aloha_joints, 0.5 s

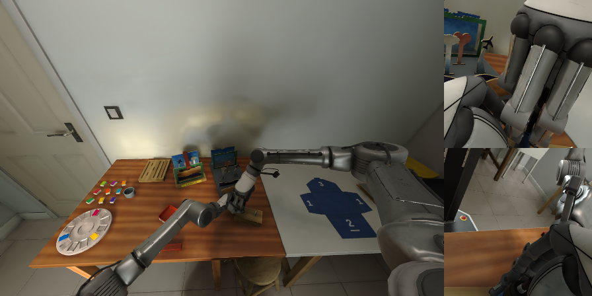R joints 62 60 -75 106 114 -62 -75, 523 -198 119, 0 -1 -100, -51 86 -1, 27, tips 15 29 134, 26 72 136, 7 73 135, -11 43 68. L joints 28 13 -45 83 -134 35 -136, 522 -192 72, -20 -76 -62, -97 26 0, 3, tips 16 -37 133, 18 -65 135, 7 -48 67, -11 -47 60. Torso joints 792. Base. Camera 142 -19 726, 79 -16 -59, -19 -98 0
[0.491, 0.219, -0.783, 1.456, -2.336, 0.608, -2.368, 0.03, 0.016, -0.037, 0.133, 0.018, -0.065, 0.135, 0.007, -0.048, 0.067, -0.011, -0.047, 0.060, 1.075, 1.045, -1.308, 1.852, 1.985, -1.084, -1.303, 0.26, 0.015, 0.029, 0.134, 0.026, 0.072, 0.136, 0.007, 0.073, 0.135, -0.011, 0.043, 0.068, 0.792, 0.000, 0.000, 0.000]

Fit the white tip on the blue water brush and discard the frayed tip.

[0.492, 0.219, -0.782, 1.457, -2.336, 0.609, -2.368, 0.00, 0.017, -0.075, 0.114, 0.026, -0.023, 0.110, 0.007, -0.048, 0.067, -0.011, -0.047, 0.060, 0.831, 1.208, -1.277, 2.177, 1.113, -0.641, 0.055, 0.26, 0.015, 0.029, 0.134, 0.025, 0.072, 0.135, 0.007, 0.073, 0.136, -0.011, 0.043, 0.071, 0.791, 0.000, 0.000, 0.000]
